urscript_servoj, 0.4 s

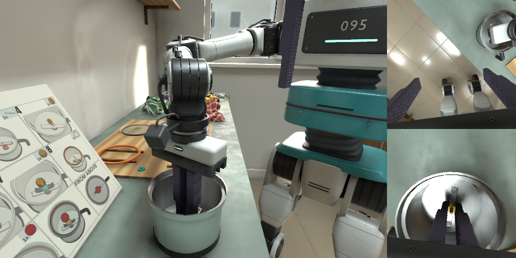R joints 79 26 -88 75 81 -85 43, 541 -146 38, 0 -1 -100, 11 -99 1, 14. L joints 109 16 -84 80 -74 104 -112, 465 45 301, 0 0 -100, 0 -100 0, 128. Torso joints 379. Base. Camera 786 82 334, -71 -62 -33, -66 75 1
servoj([1.3708, 0.4476, -1.5296, 1.3022, 1.4081, -1.4861, 0.7525]) # right
rq_move(226) # right
servoj([1.8988, 0.2733, -1.4644, 1.4015, -1.2853, 1.8095, -1.9621]) # left
rq_move(0) # left
set_torso([0.379])
set_base([0.000, 0.000, 0.0000])

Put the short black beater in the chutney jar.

servoj([1.3762, 0.4520, -1.5265, 1.3114, 1.4095, -1.4920, 0.7568]) # right
rq_move(207) # right
set_base([0.000, 0.000, 0.0005])
